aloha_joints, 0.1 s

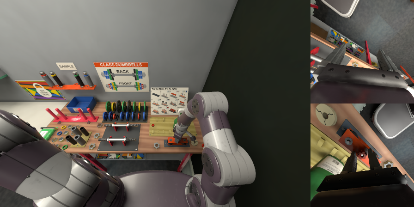R joints -4 17 38 106 0 19 -51, 379 -166 824, 0 0 -100, -82 57 0, 35. L joints 64 0 27 131 0 23 -39, 166 402 903, 0 -1 -100, -42 91 0, 94. Torso joints 655. Base. Camera 23 1 1535, 71 0 -70, 0 -100 0
[1.112, -0.002, 0.471, 2.279, 0.004, 0.397, -0.681, 1.00, -0.070, 0.304, 0.660, 1.849, -0.001, 0.325, -0.896, 0.38, 0.655, 0.000, 0.000, 0.000]

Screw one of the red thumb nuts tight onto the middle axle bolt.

[1.112, -0.002, 0.471, 2.279, 0.004, 0.398, -0.681, 1.00, -0.070, 0.306, 0.659, 1.846, 0.001, 0.327, -1.256, 0.38, 0.655, 0.000, 0.000, 0.000]
